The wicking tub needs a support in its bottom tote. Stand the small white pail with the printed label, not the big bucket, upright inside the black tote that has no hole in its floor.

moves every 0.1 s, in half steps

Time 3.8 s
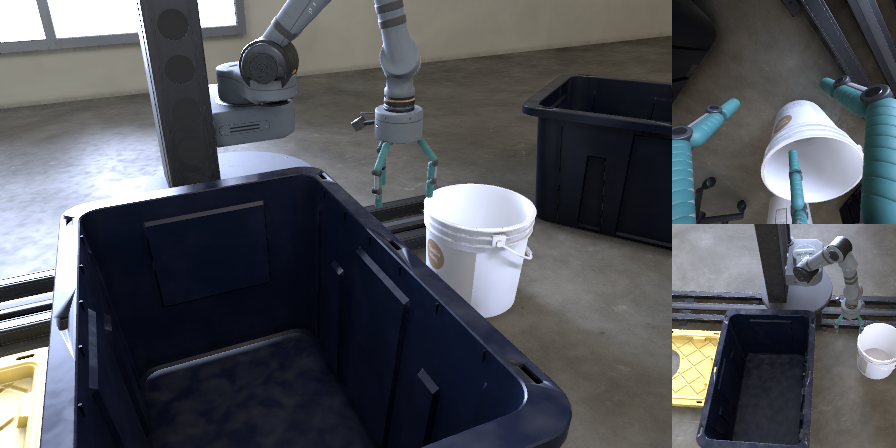C527 R534626529500600500462500593128e512498532

R500500500500500500460
R506492497500506496460
R515478489499514490460
R524472482499522486460
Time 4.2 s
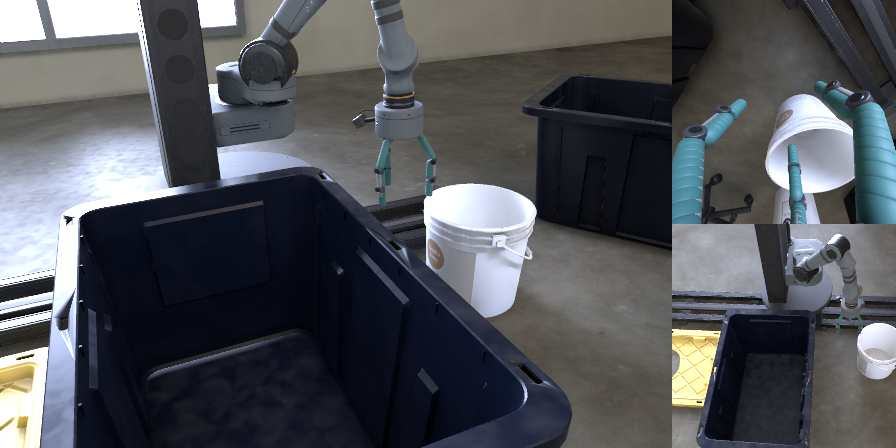C527 R537623527505600499469502595108e509496532

R532476479500528482467
R534484475500530480500
R534488475500530480500
R534492477500530480500
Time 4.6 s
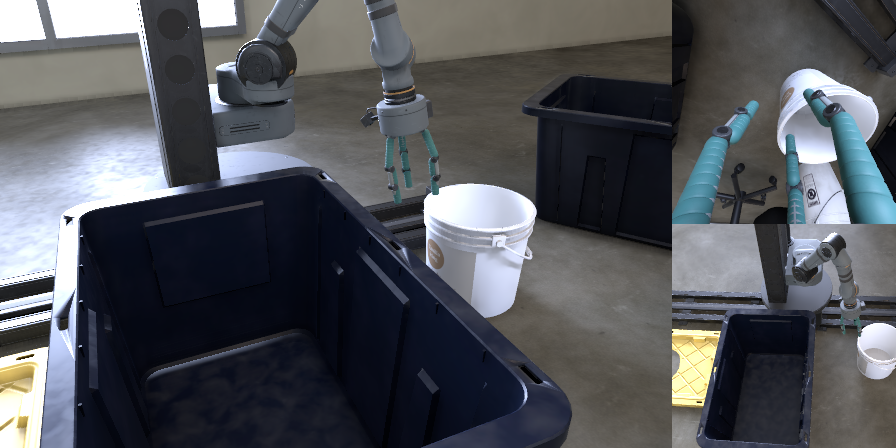C527 R544620522519598497491505599080e505494530

R532494477500532478500
R532496477500530478500
R532496479498530480500
R530498479498530480500
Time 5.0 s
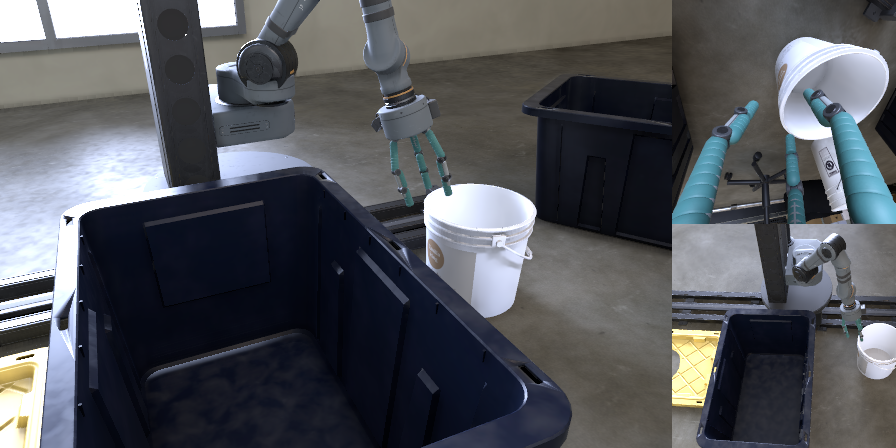C527 R551619518533594490516505599080e506494529

R528498478498530480500
R526500476500530480500e500514498
R528500478500530480500e498520500
R526502478500530478500e504520502
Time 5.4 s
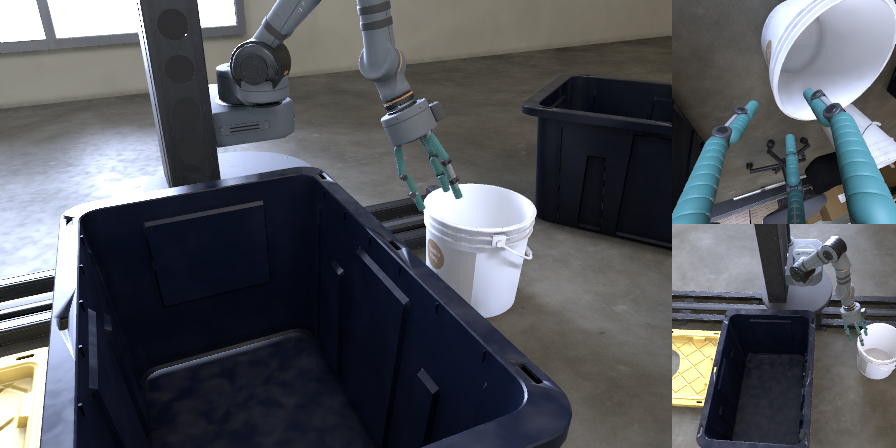C527 R557619512543588481538501592080e507497529

R526502480498530480500e513522509
R522506484500528482500
R513508489499524484500
R507508495499516488500
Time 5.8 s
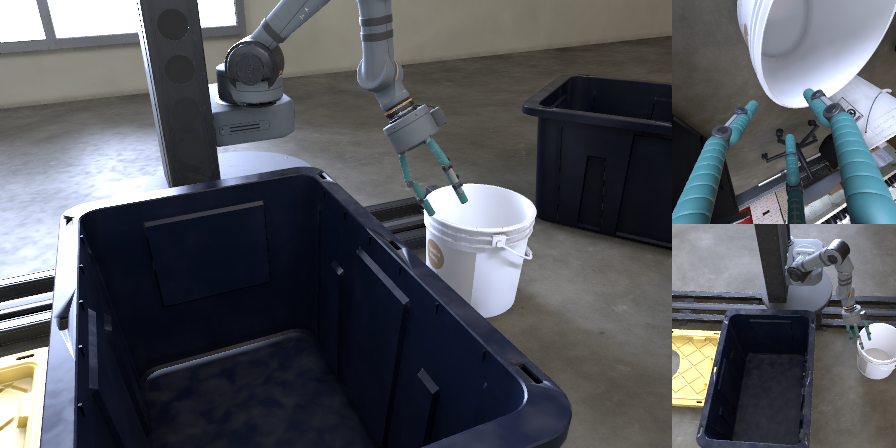C527 R561620509550582471556495583080e510502531

hold
hold
hold
R500526498
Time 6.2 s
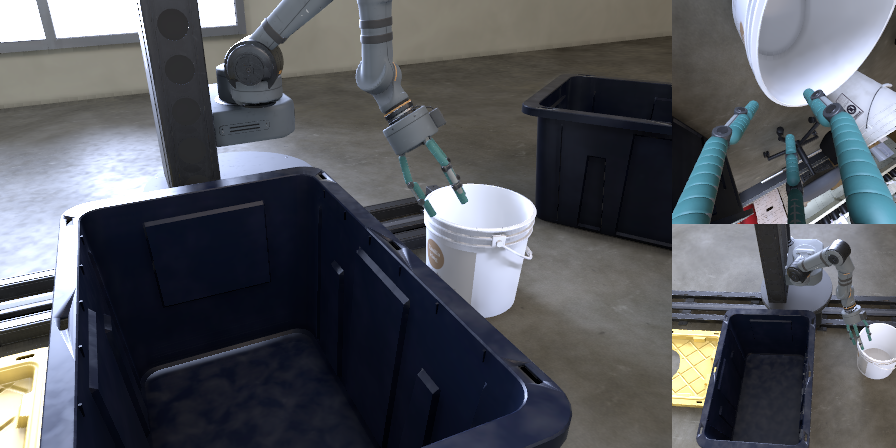C527 R561621509551581470557495582080e511503532

R504554496
R508570495
R512572495500500500500
R512562495
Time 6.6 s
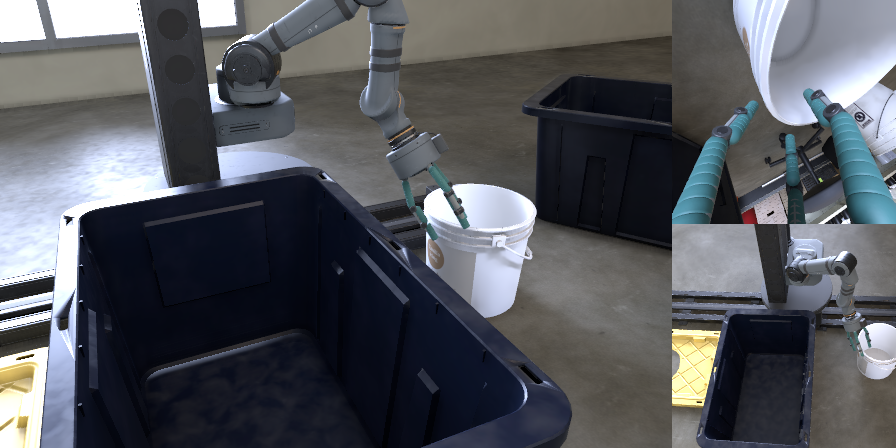C527 R563636508550581470557495582080e520515530

R512550497
R510534499
R508524501
R504512500
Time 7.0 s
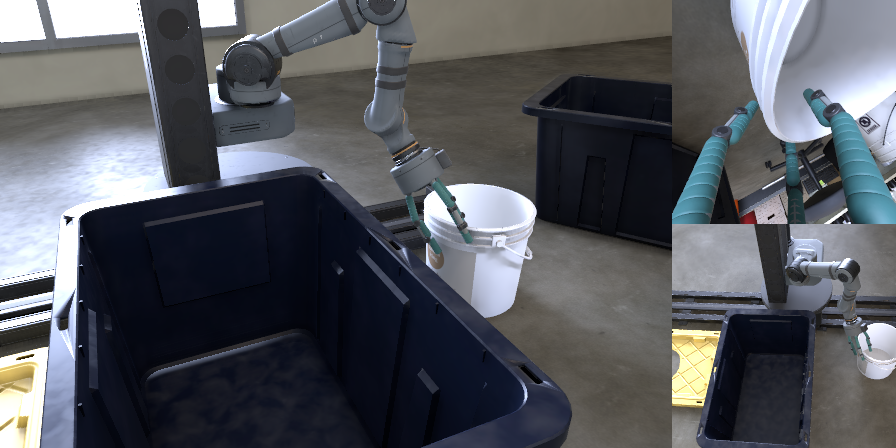C527 R565643508550581470557495582080e524523530

hold
hold
R500500502500500500460
R500500502500500500460
R500500500500500500460
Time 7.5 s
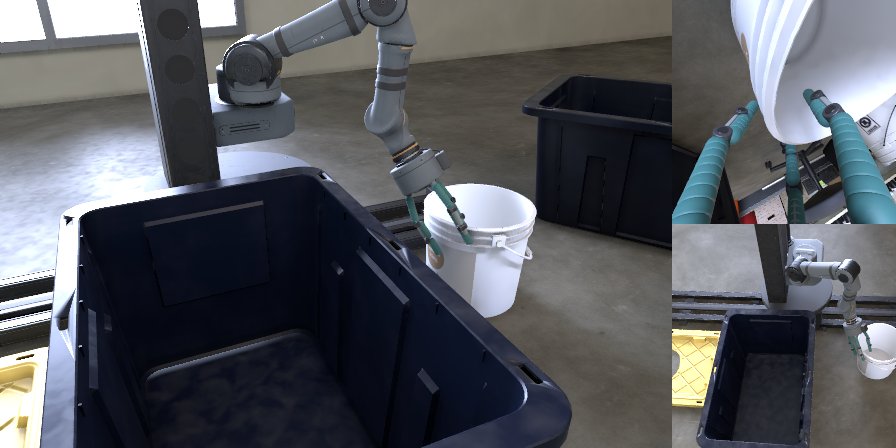C527 R565643508550581470557495582076e525524530

R500500500500500500460
R500500500500500500460
R500500500500500500460
R500500500500500500460
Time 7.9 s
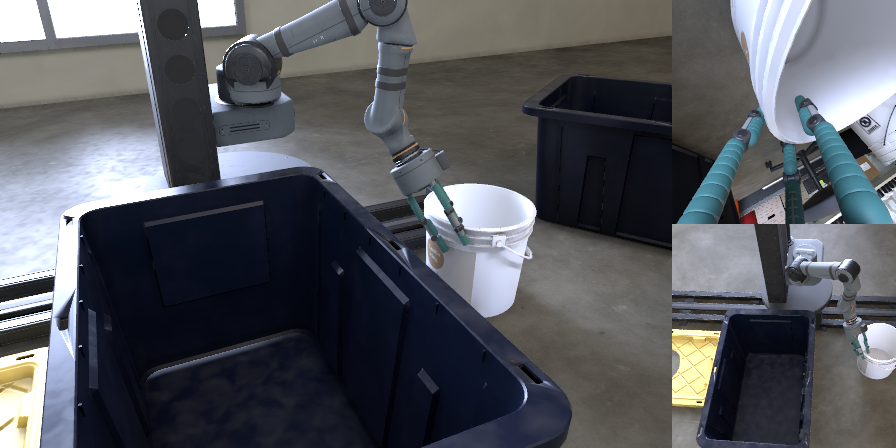C527 R565643508550581470557495582044e525524530

R500500502500500500460
R500500502500500500464
hold
hold
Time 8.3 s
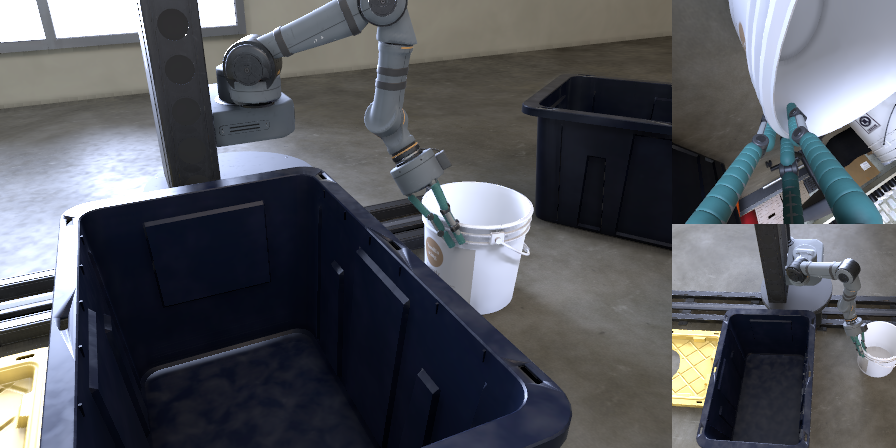C527 R565643508550581470557495582014e525524530

hold
hold
hold
hold
hold
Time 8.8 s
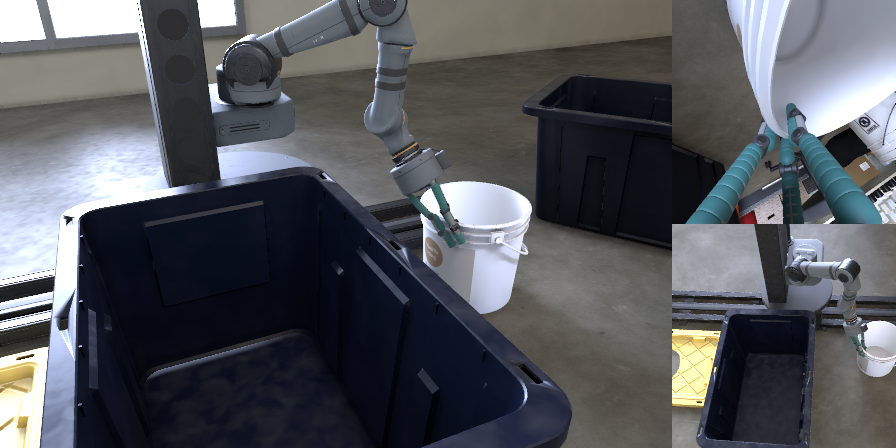C527 R565643508551581470557495582013e525524530

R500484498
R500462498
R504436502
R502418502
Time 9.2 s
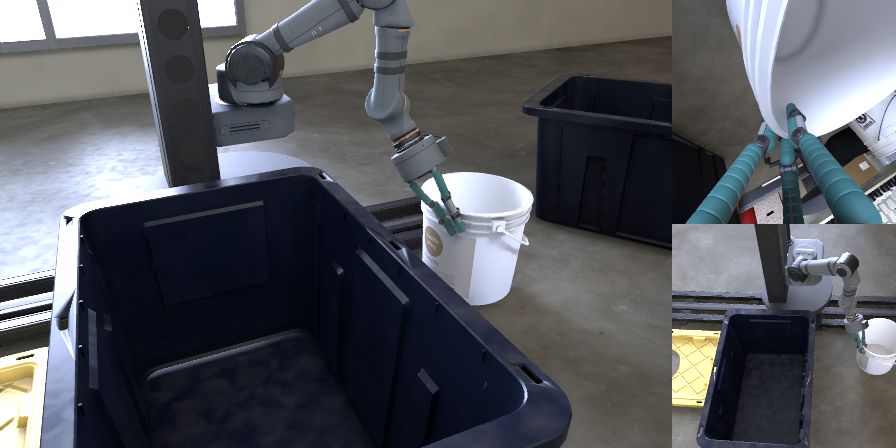C527 R565633508549582470557496582013e522517531

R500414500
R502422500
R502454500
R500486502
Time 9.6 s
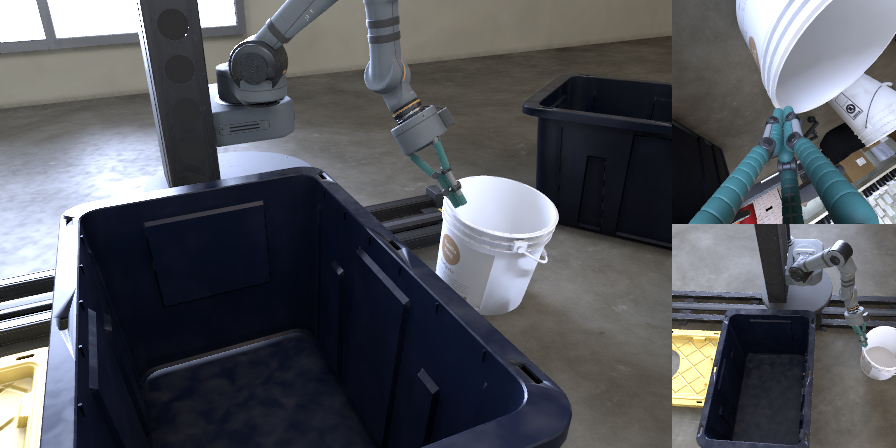C527 R565620508550581470557495582002e513503532

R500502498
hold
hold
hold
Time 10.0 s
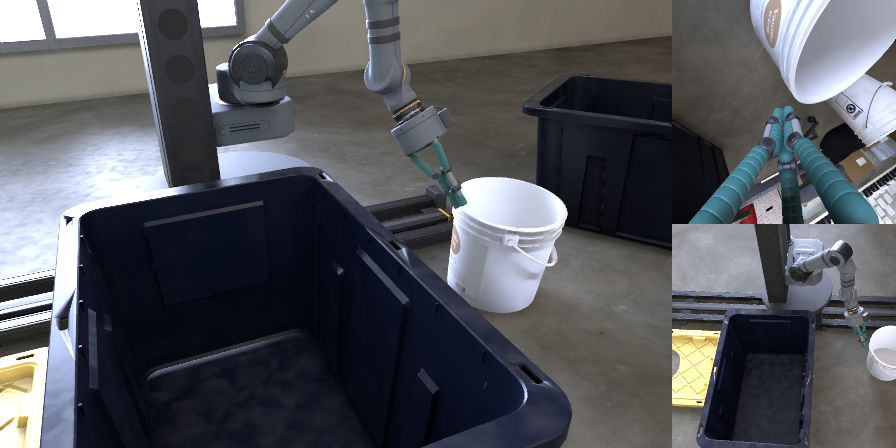C527 R565620508550581470557495582002e513503531

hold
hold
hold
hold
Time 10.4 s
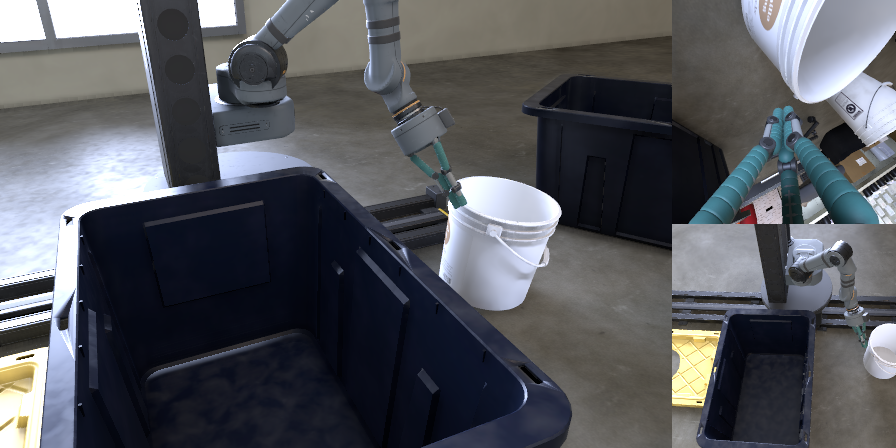C527 R565620508550581470557495582002e513503531

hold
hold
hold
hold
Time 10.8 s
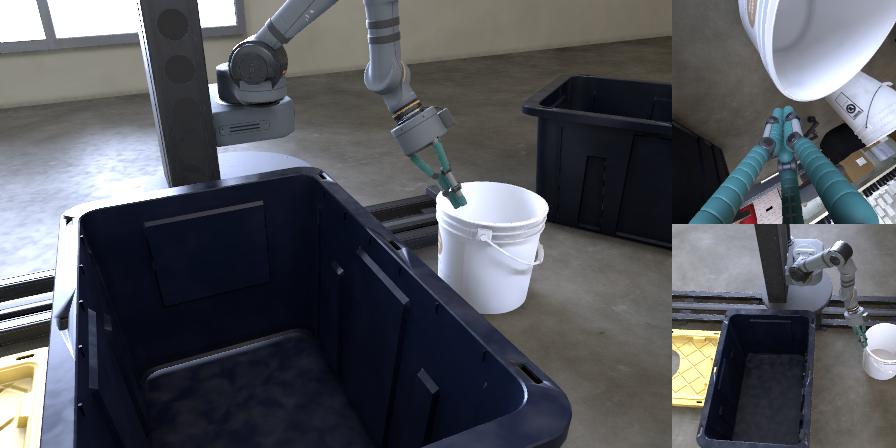C527 R565620508550581470557495582002e513503531

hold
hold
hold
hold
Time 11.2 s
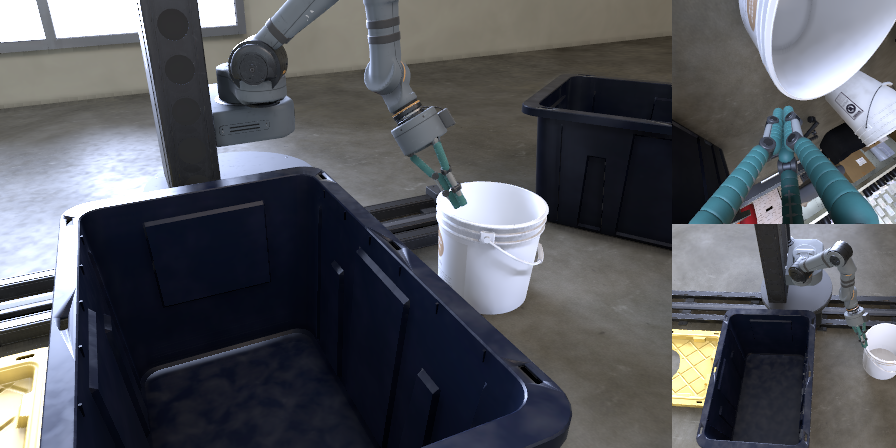C527 R565620508550581470557495582002e513503531

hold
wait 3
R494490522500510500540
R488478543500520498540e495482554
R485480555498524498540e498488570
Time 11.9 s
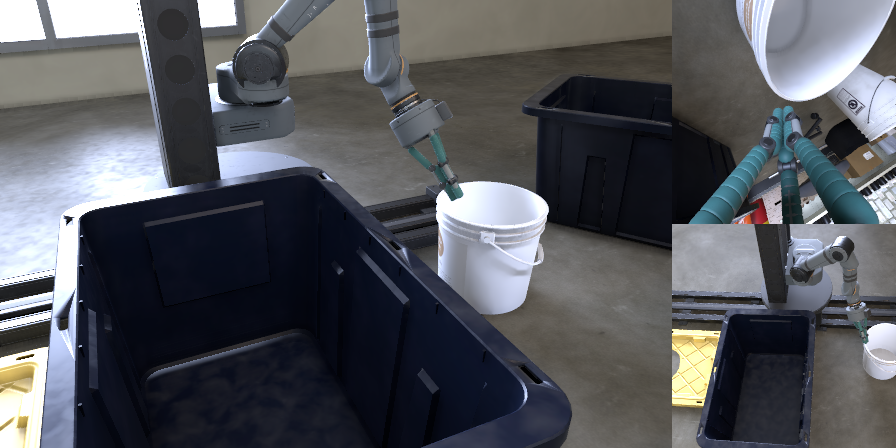C527 R563617514548580465564494576002e513501537

R483490551498524500540e502496566
R491496533498514500540e504498543
R497496512498506500540e499498516
R500502500500500502540e500502500
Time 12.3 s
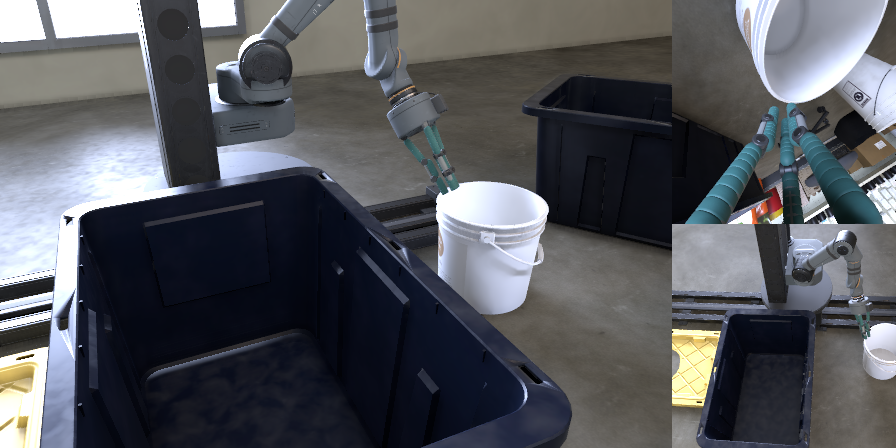C527 R562616519545580460571495570020e513500546

R500502500500500500540
R500500500500500500540
R500498502500500500540
R500500500500500500538
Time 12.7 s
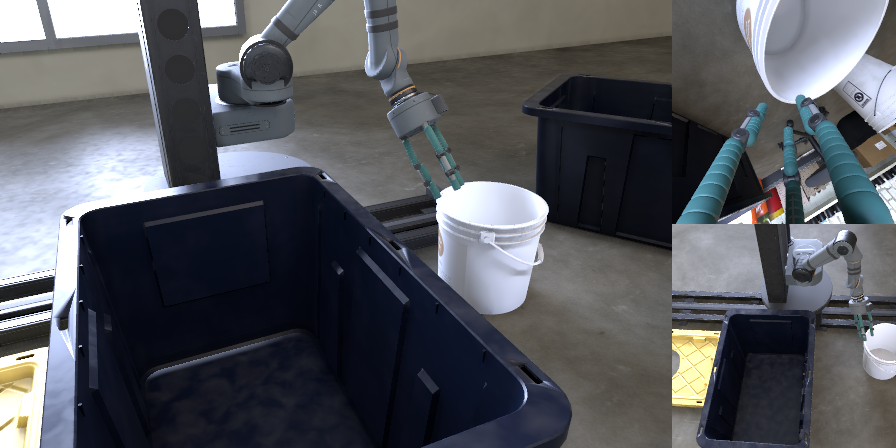C527 R562616519545580460571495570051e513500546

hold
hold
hold
R500506500
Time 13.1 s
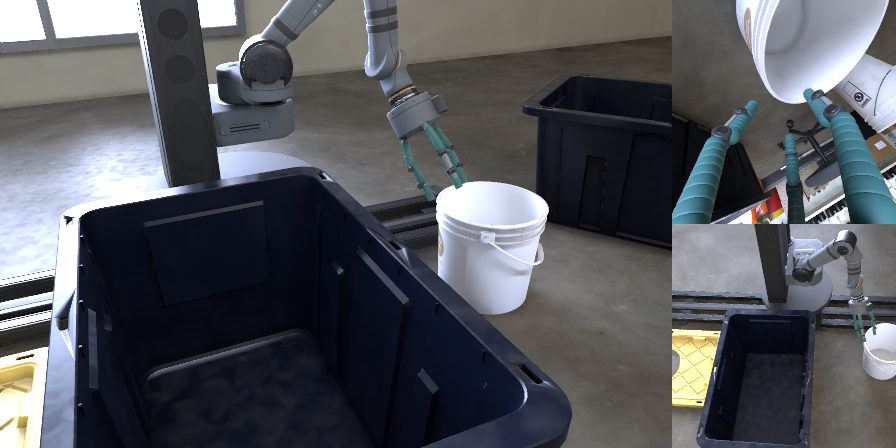C527 R562616519545580460571495570080e513500546

R505532492
R509562485
R514582481
R518588483
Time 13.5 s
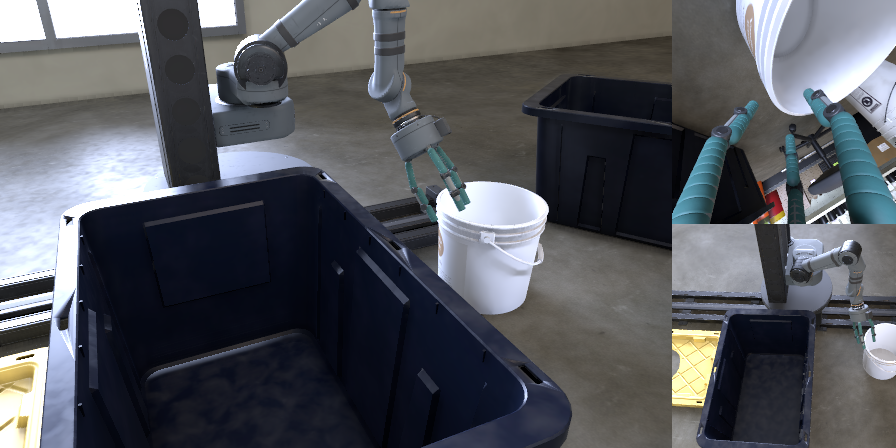C527 R564630516545580460571495570080e520511545

R517578487
R515560491
R512544495
R510530497
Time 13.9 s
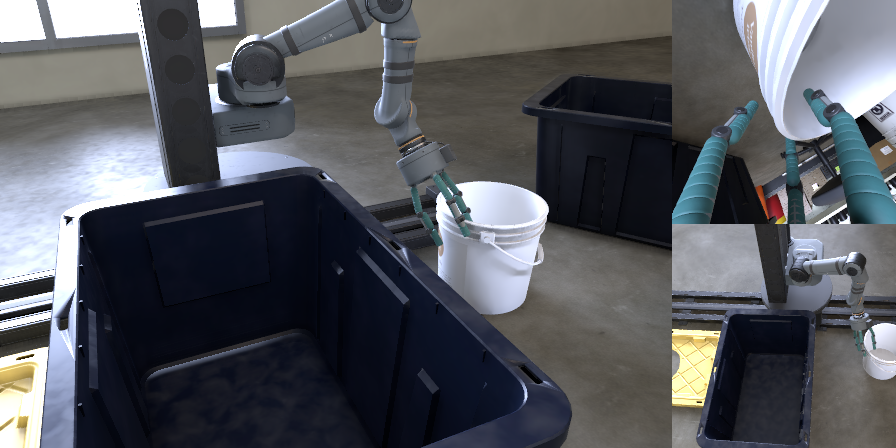C527 R567643514545580460571495570080e527524543

R504516498
hold
hold
hold
R500500500502500500460
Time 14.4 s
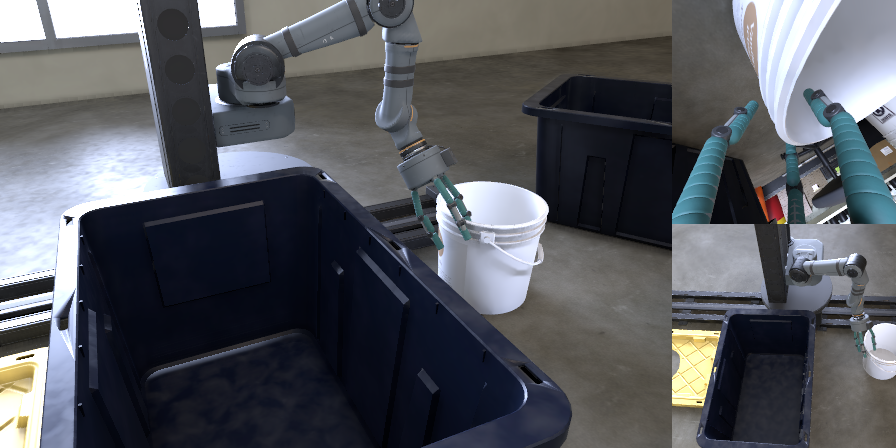C527 R568644514545580460571495570080e528526543

R500500500500500500460
R500500500500500500460
R500500502500500500460
R500500500500500500460
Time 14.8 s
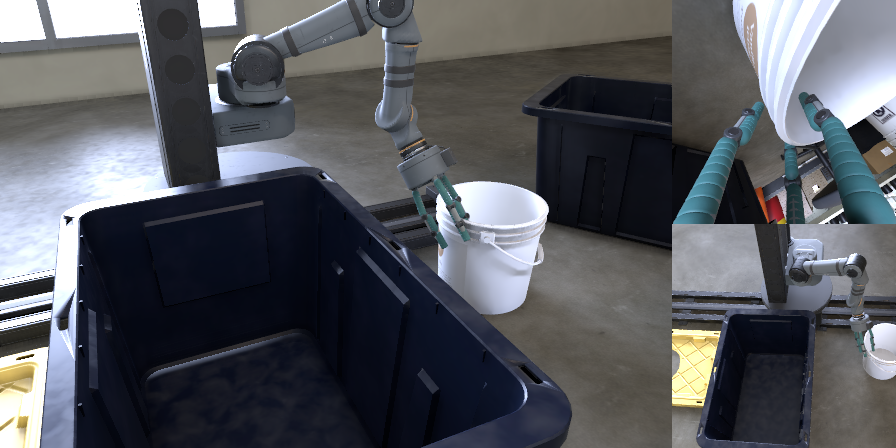C527 R568644514545580461571495570059e528526543

R500500500500500500460
R500500500500500500460
R500500500500500500460
hold
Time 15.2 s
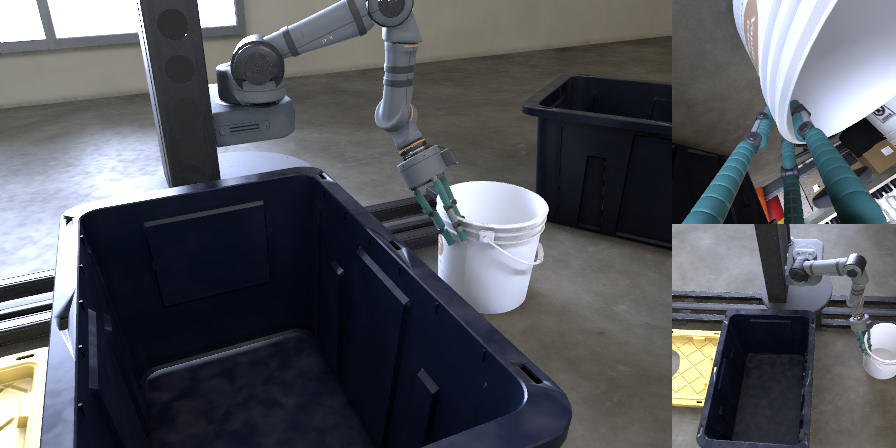C527 R568644514545580460571495570024e528526543

hold
hold
hold
hold
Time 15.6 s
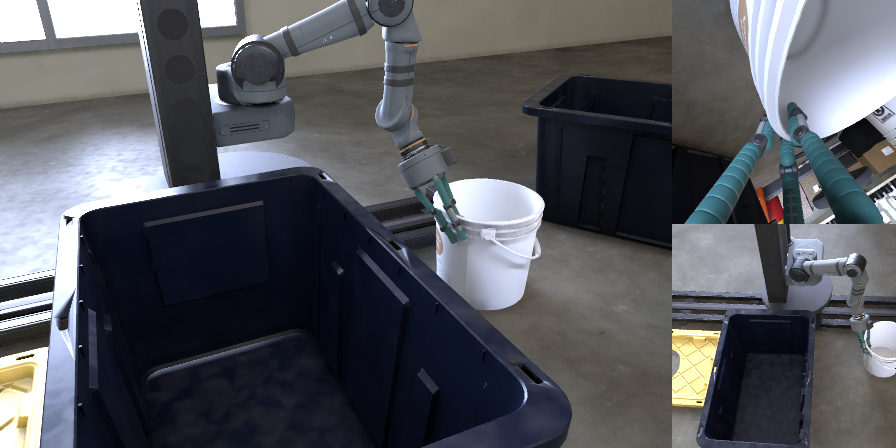C527 R568644514545580461571494570017e528526543

hold
R498484500
R498464500
R500438498
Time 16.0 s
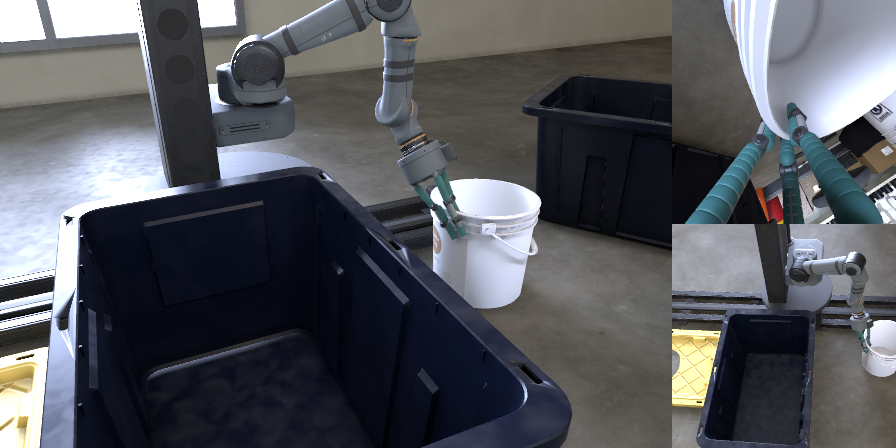C527 R568640515545580461571494570015e527522542

R500422498
R502412500
R502422500
R502452500
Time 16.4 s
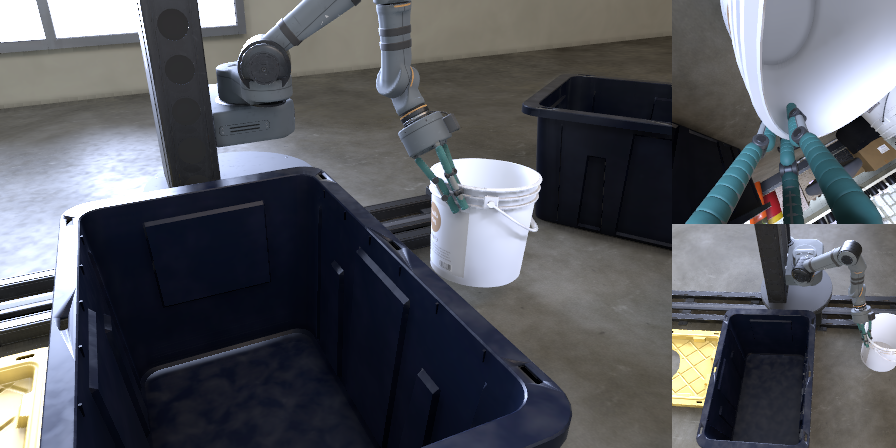C527 R567623514544581461571496571015e520507542

R502482500
hold
hold
hold
hold
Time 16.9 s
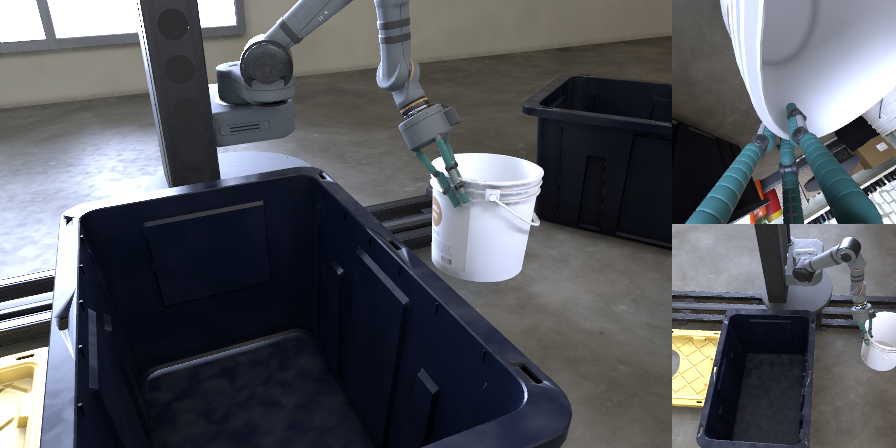C527 R568621514544580460571496570015e519505543

R502498500
hold
hold
R502496500
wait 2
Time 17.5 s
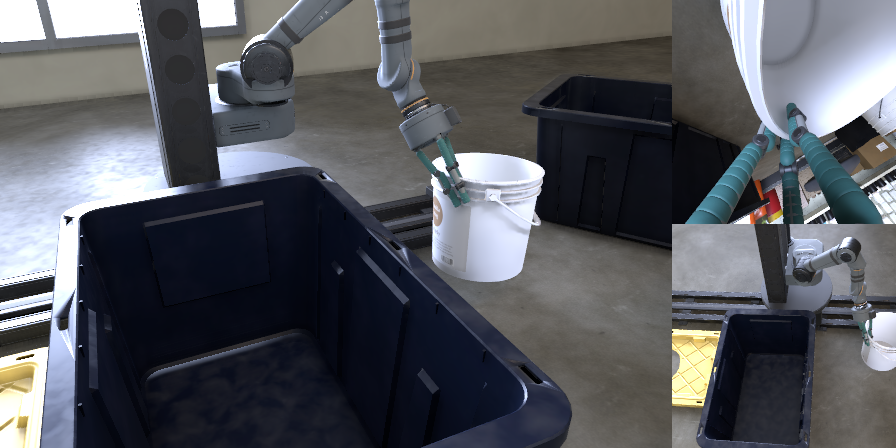C527 R568621514544580460571496570015e519505542

R496472482504496498500
R491446461506494499500
R489426441508492497500
R494418433508490497500
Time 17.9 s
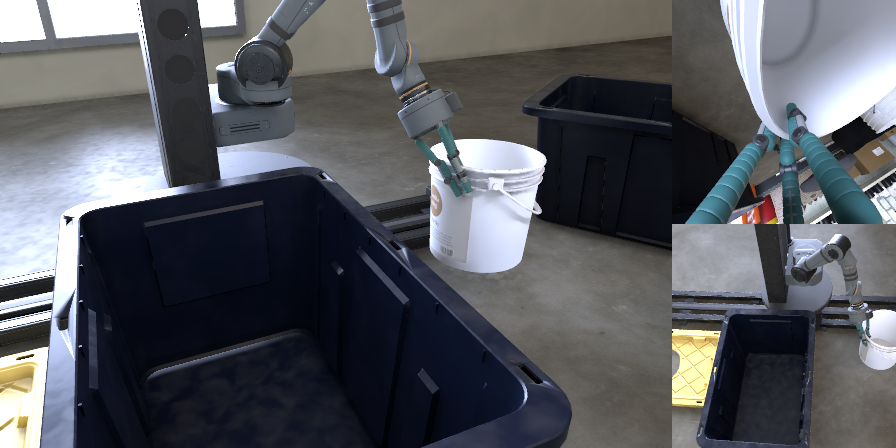C527 R566610505546582466566493574015e509497534

R492412429508488497500
R494412431506488497500
R495424441504492496500
R498438456502496496500
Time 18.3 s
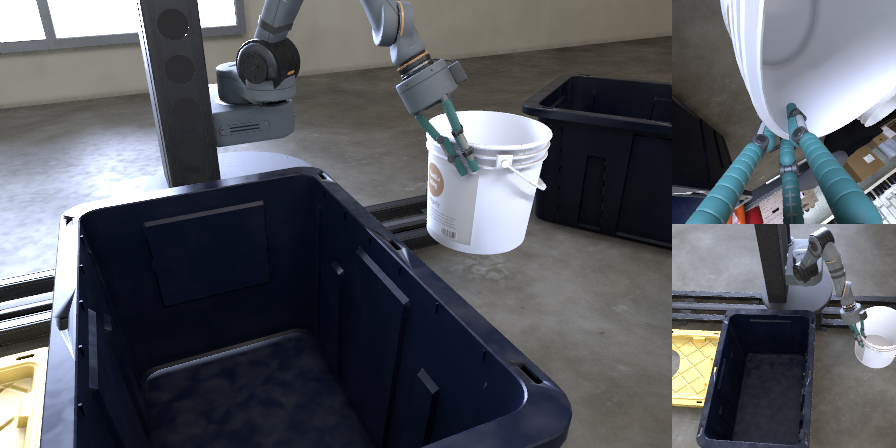C527 R564593492549584475559489580015e493488527

R497446464500498496500
R489438461500502498500
R480428456500510498500
R470420453500518498500
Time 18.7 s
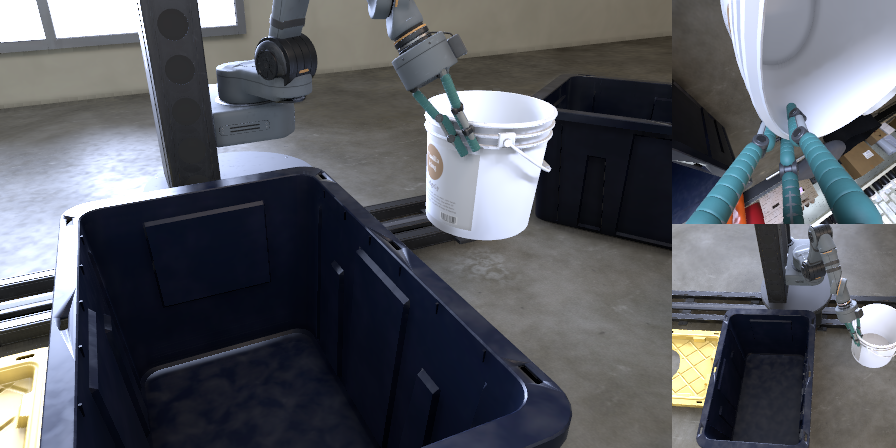C527 R561579483549583474561489578015e489484533

R462412452500524498500
R456408452500530498500
R452408452500534498500
R446412453500534498500
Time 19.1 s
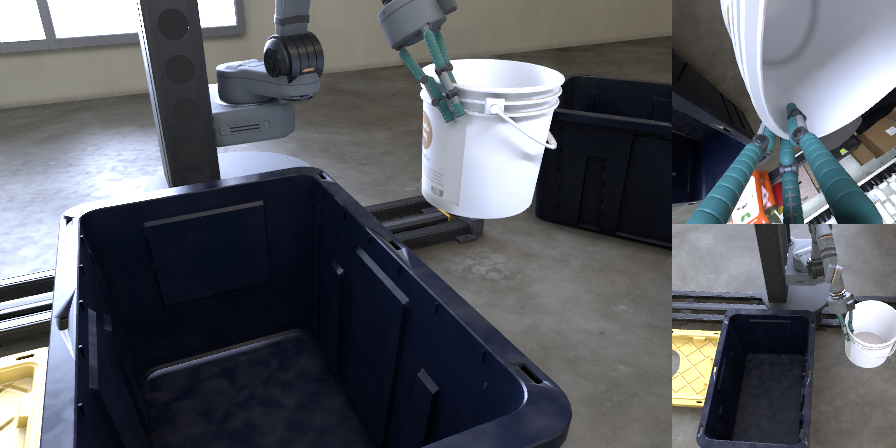C527 R550560473542584465576489564015e484482542

R440416455500536498500
R432422456500538496500
R424432455500538496500
R415444456500538498500
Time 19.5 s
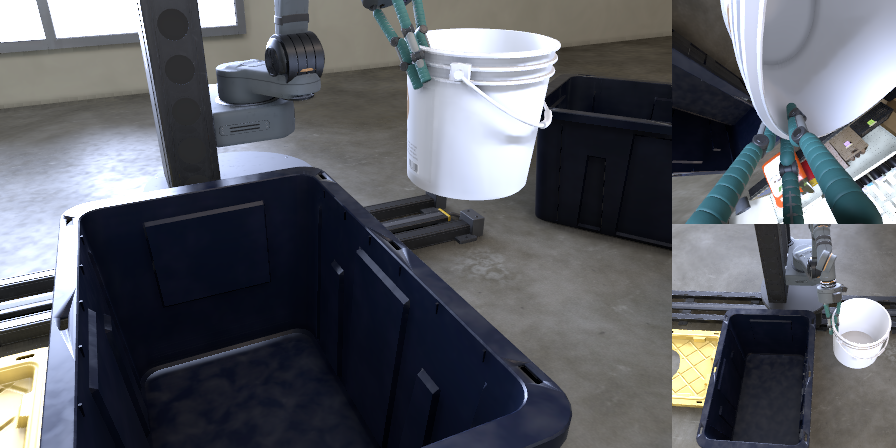C527 R534545463531583454590489541015e481482547

R409460460500540498500
R403474463500540498500
R399486467500540498500
R400496471500538498500
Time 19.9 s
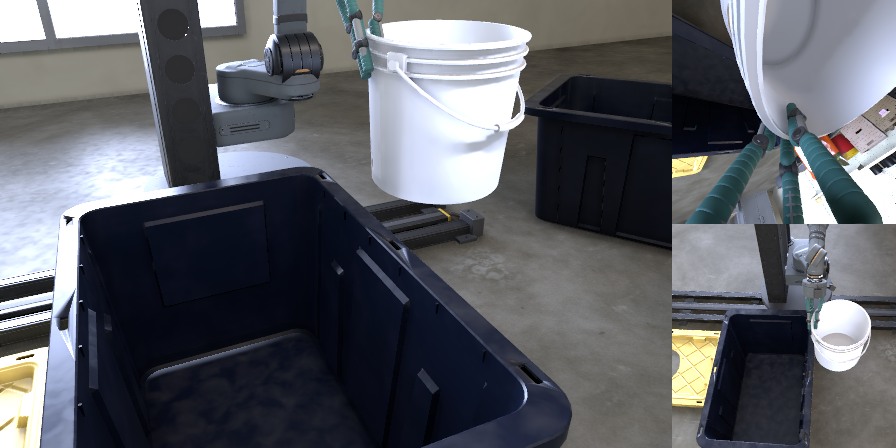C527 R512540456516583447599489513015e479482550

R400500473500538498500
R400498471500538498500
R398498469500538498500
R399498465500538498500
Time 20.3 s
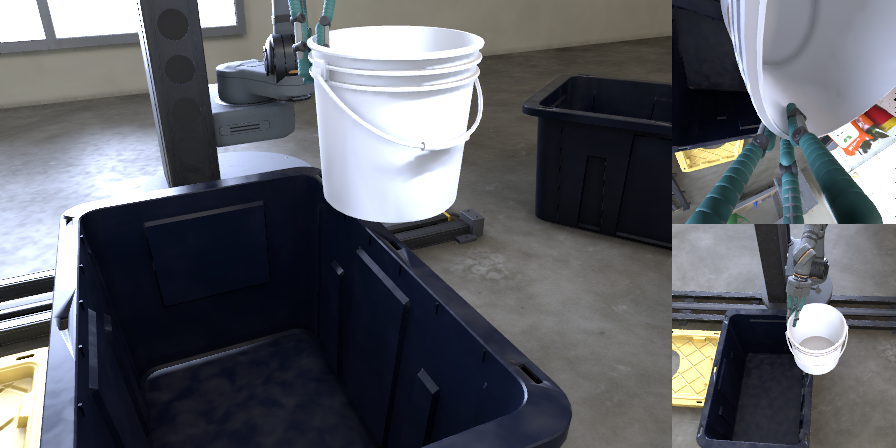C527 R493540451503583444599489488015e478482549

R395498461500538498500
R397498459500534498500
R398500455498530498500
R402508451498524498500
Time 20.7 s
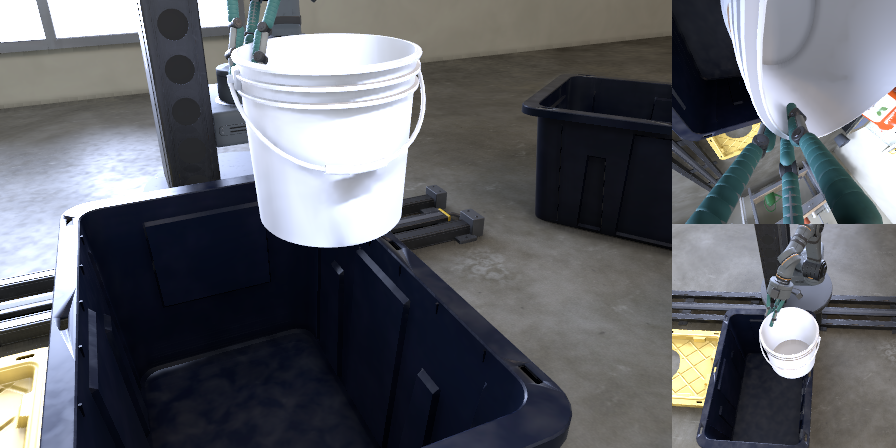C527 R468540440487583446591489461015e476482540

R410528448498516498500
R424546451498510500500
R445556463
R468550477
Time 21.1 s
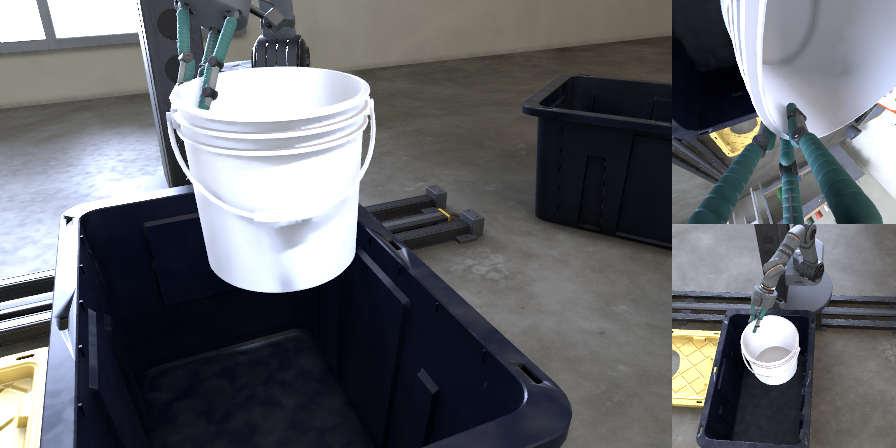C527 R453551431483583447589490455015e472483529

R485526489
hold
hold
hold
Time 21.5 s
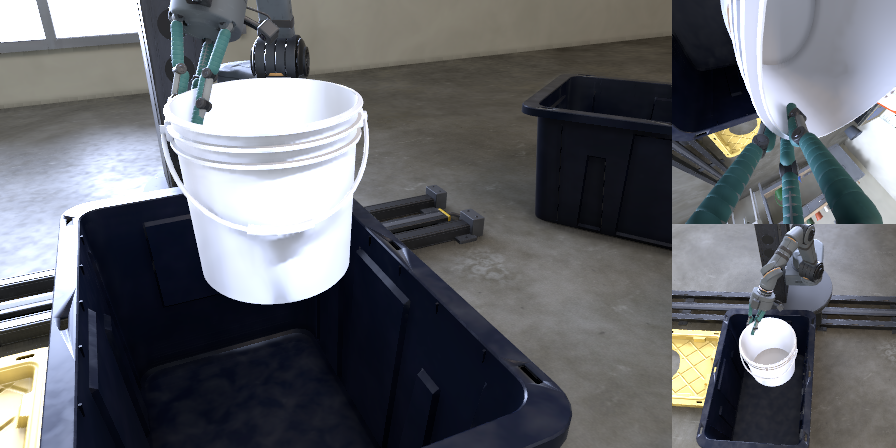C527 R451553430483583447589490455015e471483527

R489524487498500496500
R478552474
R472580471500500496500
R480592478
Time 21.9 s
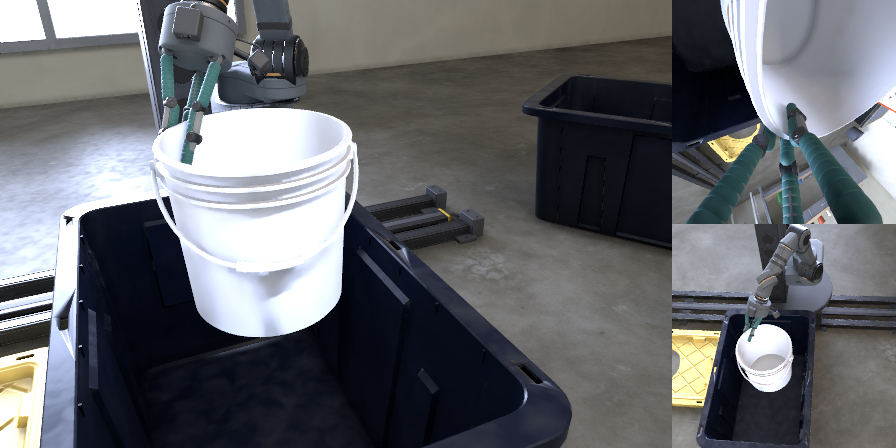C527 R447566425484583447589488455015e469485521

R481602484502500496500
R489604489
R493606493502500496500
R496608496
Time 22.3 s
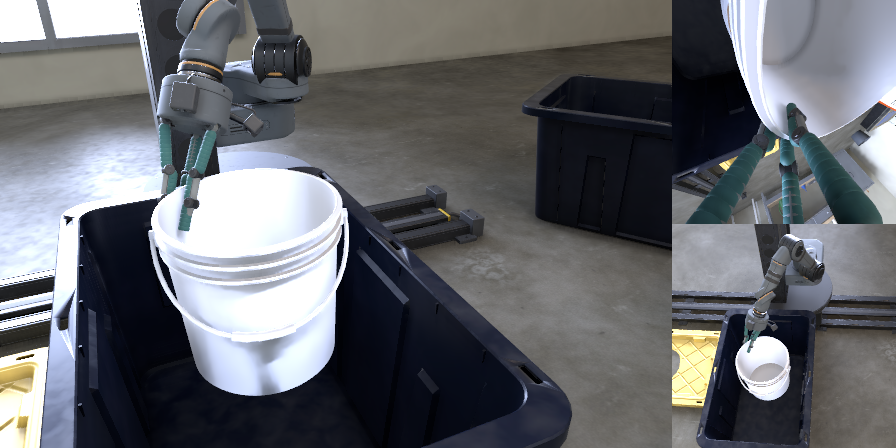C527 R444589423484584448588488454015e466491509

R498606498
R500606498
R502608498
R504608498
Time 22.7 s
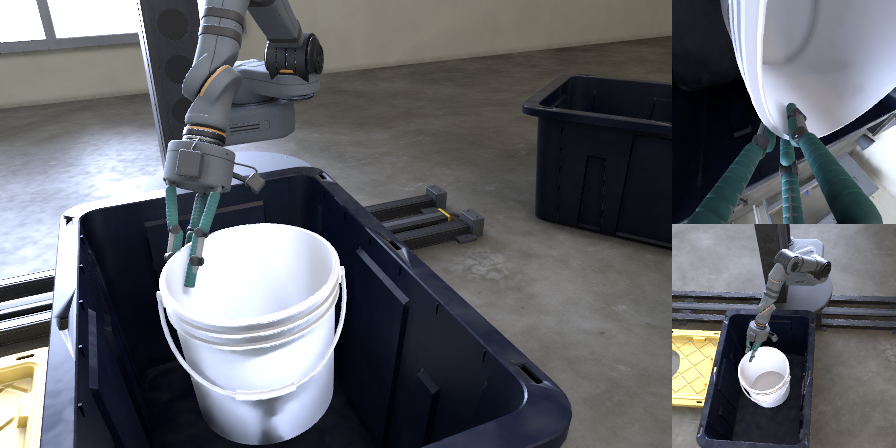C527 R443612422484584448588488454015e465504499

R504608500
R504606500
R504592500
R504576500
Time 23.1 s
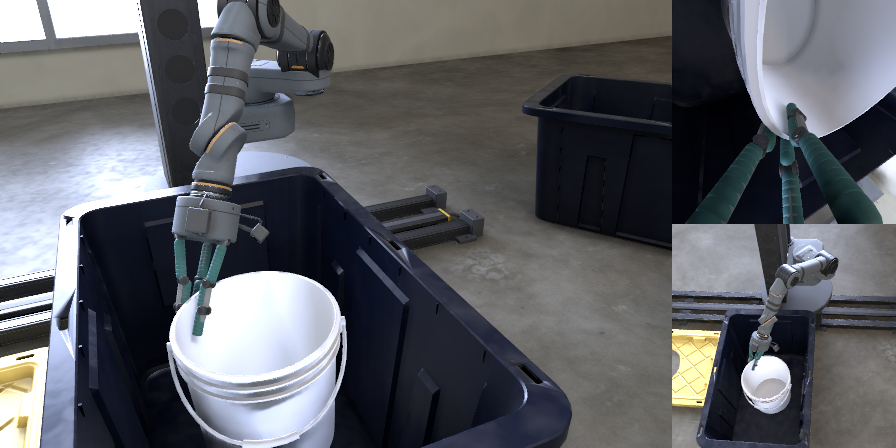C527 R443633421484584448588489455015e465524496

R504558500
R504546500
R504530500
R504522500
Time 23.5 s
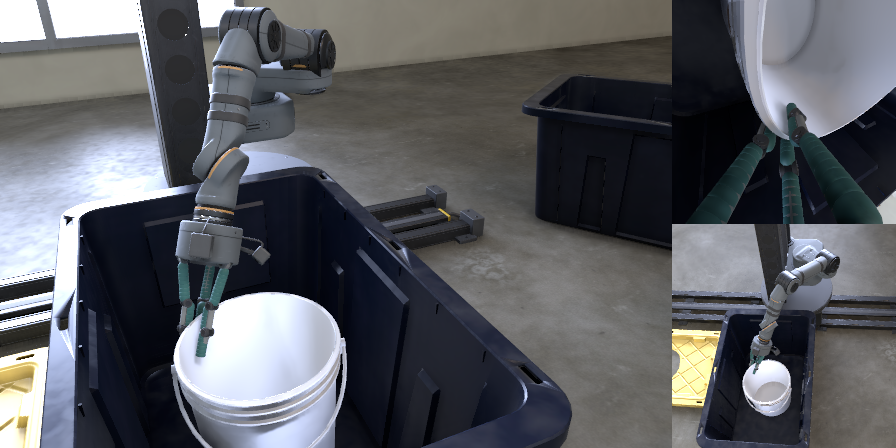C527 R443642421485584448588488455015e465534496

hold
hold
R504504502
R504504502502502498500
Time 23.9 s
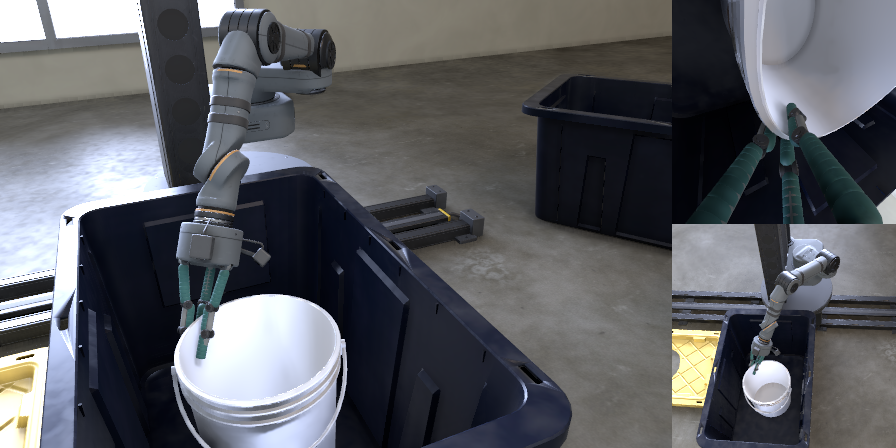C527 R443642421485583447588487455015e465535495

hold
R504504502
R504506502504500500540
R502506502504500500540
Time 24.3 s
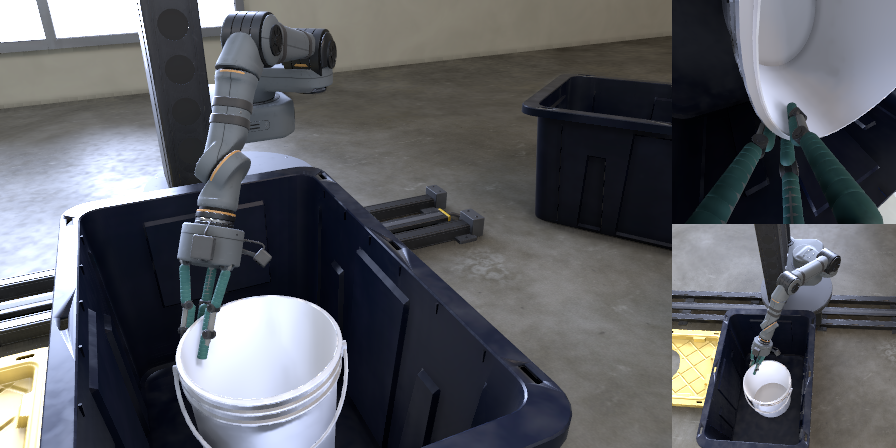C527 R443643421484584448588488454019e466536497

R498504500502500500540
R496500500500500500540
R500500502500500500540
R498498502500500500540
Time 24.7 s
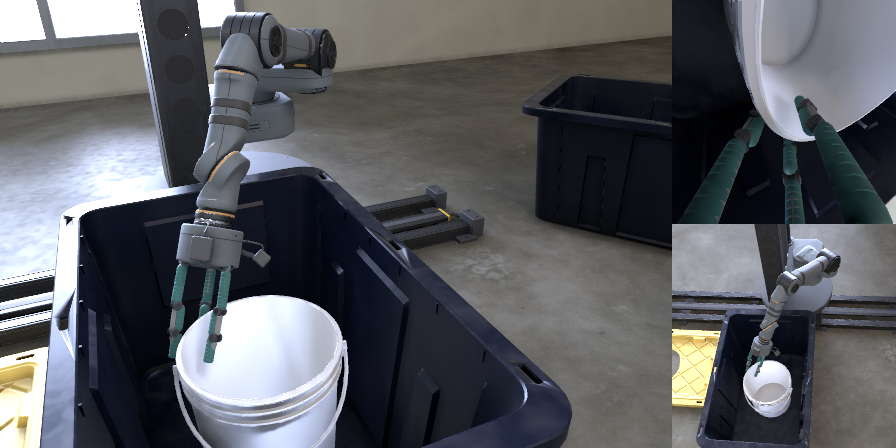C527 R443643422484584448588488454052e465536497

R498496502500500500540
R501476510502500498540
R506452521502500498540
R507426531500500500540
